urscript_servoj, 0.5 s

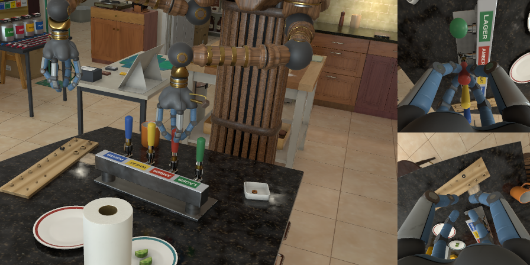R joints 53 104 -103 75 -73 81 91, 783 -471 302, 0 0 -100, -31 95 0, 41, tips 0 -31 179, 30 0 179, 0 30 178, -31 0 179. L joints 18 88 -89 73 87 -90 -88, 797 28 228, 0 0 -100, 80 60 0, 22, tips 0 22 178, 21 1 179, 0 -20 178, -21 0 178. Torso joints 479. Base. Camera 2074 653 860, -85 -36 -40, -42 90 8
servoj([0.9224, 1.8237, -1.8036, 1.3059, -1.2677, 1.4210, 1.5858]) # right
rq_move(201) # right
set_thumb([0.000, -0.031, 0.179]) # right
set_index([0.030, 0.000, 0.179]) # right
set_middle([0.000, 0.030, 0.178]) # right
set_ring([-0.031, 0.000, 0.179]) # right
servoj([0.3195, 1.5282, -1.5618, 1.2723, 1.5258, -1.5660, -1.5428]) # left
rq_move(227) # left
set_thumb([0.000, 0.022, 0.178]) # left
set_index([0.021, 0.001, 0.179]) # left
set_middle([0.000, -0.020, 0.178]) # left
set_ring([-0.021, 0.000, 0.178]) # left
set_torso([0.479])
set_base([0.000, 0.000, 0.0000])

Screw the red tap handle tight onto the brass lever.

servoj([0.9245, 1.8236, -1.8037, 1.3102, -1.2685, 1.4190, 1.5879]) # right
set_index([0.031, 0.000, 0.179]) # right
set_middle([0.001, 0.030, 0.178]) # right
set_ring([-0.032, 0.001, 0.178]) # right
servoj([0.3243, 1.5321, -1.5610, 1.2823, 1.5270, -1.5624, -2.4675]) # left
rq_move(246) # left
set_thumb([-0.002, 0.009, 0.171]) # left
set_index([0.006, 0.003, 0.171]) # left
set_middle([-0.001, -0.003, 0.168]) # left
set_ring([-0.007, 0.000, 0.171]) # left
set_torso([0.481])
set_base([0.000, 0.000, -0.0004])
